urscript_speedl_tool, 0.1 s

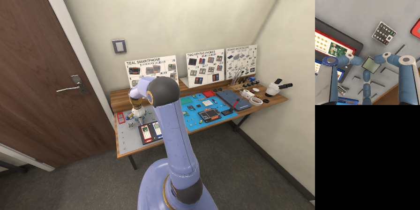R -126 617 478, 1 100 0, -34 0 94, 32, tips 0 -22 131, 23 11 132, -22 11 131. Base. Camera 648, 0 69 72, 100 0 0

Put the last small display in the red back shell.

speedl(in_tool([-0.015, -0.074, -0.045, 0.26, 0.00, -0.05]), a=5)
rq_move(223)
set_thumb([0.000, 0.000, 0.000])
set_index([0.000, 0.000, 0.000])
set_middle([0.000, 0.000, 0.000])
set_base([0.000, 0.000, 0.00])
